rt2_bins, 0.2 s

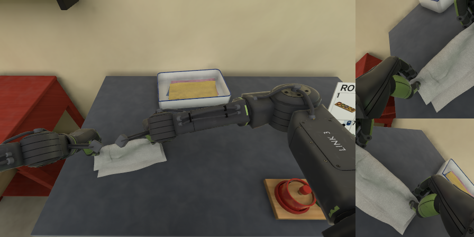R 421 94 56, -3 0 -100, 92 39 -2, 0, tips 16 43 122, 21 57 125, 4 57 125, -12 53 122, -28 54 109. L 376 285 57, -3 0 -100, -100 -4 3, 0, tips 17 -44 122, 21 -59 125, 4 -58 125, -13 -53 122, -28 -55 109. Base. Head 0 50. Camera 99 2 570, 64 0 -77, 0 -100 0

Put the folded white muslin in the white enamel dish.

0 128 127 130 128 128 128 255 128 128 128 128 128 128 128 128 128 128 128 128 128 128 128 128 128 130 128 128 128 255 128 128 128 128 128 128 128 128 128 128 128 128 128 128 128 128 128 128 128 128
